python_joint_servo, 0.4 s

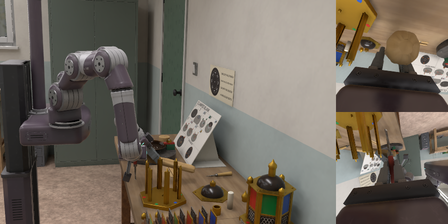R joints 55 42 27 98 -136 -72 8, 311 -291 1014, 19 87 -46, -98 20 -3, 16. L joints -53 49 19 100 -114 34 163, 429 -113 939, 65 -1 -76, 1 100 -1, 40. Torso joints 809. Base. Camera 144 -1552 1470, 22 95 -22, 98 -22 3
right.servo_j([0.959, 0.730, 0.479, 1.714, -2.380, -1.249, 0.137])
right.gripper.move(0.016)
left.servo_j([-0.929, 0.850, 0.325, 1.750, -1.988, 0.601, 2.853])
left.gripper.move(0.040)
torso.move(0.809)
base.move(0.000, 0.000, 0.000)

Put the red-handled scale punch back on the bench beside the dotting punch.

right.servo_j([0.959, 0.731, 0.478, 1.713, -2.380, -1.250, 0.137])
right.gripper.move(0.000)
left.servo_j([-0.931, 0.990, 0.391, 1.613, -2.082, 0.635, 2.970])
left.gripper.move(0.031)
